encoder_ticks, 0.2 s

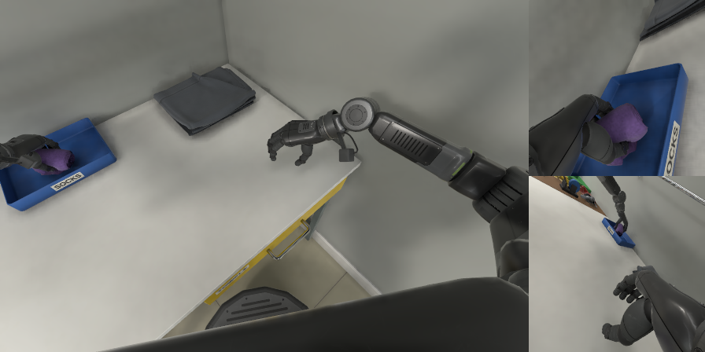R joints 43 49 -53 98 91 -51 -42, 455 -141 903, 7 20 -98, 33 92 21, 52, tips 15 13 124, 21 80 125, 4 81 126, -12 81 121, -27 83 109. L joints 50 46 -42 37 88 -38 -46, 610 532 842, 17 6 -98, -97 19 -15, 30, tips 15 -25 125, 21 -70 125, 4 -68 125, -13 -64 122, -28 -66 109. Torso joints 353. Base. Head -10 56. Camera 66 -11 1432, 54 -10 -83, -17 -99 0
2532,2604,1444,3169,3083,1468,1576,52,15,13,124,21,80,125,4,81,126,-12,81,121,-27,83,109,2619,2572,1572,2469,3053,1617,1526,30,15,-25,125,21,-70,125,4,-68,125,-13,-64,122,-28,-66,109,353,0,0,2048,1935,2686

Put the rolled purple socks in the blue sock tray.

2532,2604,1444,3169,3083,1468,1576,52,15,13,124,21,80,125,4,80,126,-12,81,121,-27,82,109,2660,2520,1583,2364,3066,1611,1451,28,15,-26,124,21,-70,125,4,-69,125,-13,-64,122,-28,-65,109,353,0,0,2048,1935,2685
